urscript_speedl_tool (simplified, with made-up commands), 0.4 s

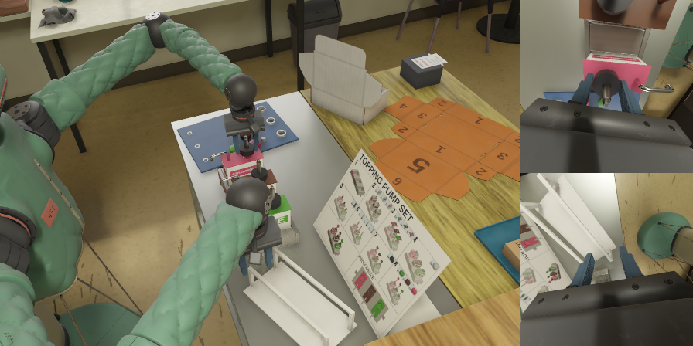R -62 881 658, 0 100 0, -95 0 -32, 46. L -96 940 1135, 0 100 0, -98 0 -19, 46. Camera 1082, -4 68 74, 100 6 0

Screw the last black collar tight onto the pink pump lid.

right: speedl(in_tool([0.000, 0.000, 0.000, 0.00, 0.00, 0.00]), a=5)
right: rq_move(149)
left: speedl(in_tool([0.000, 0.000, 0.002, 0.01, 0.00, 2.05]), a=5)
left: rq_move(159)
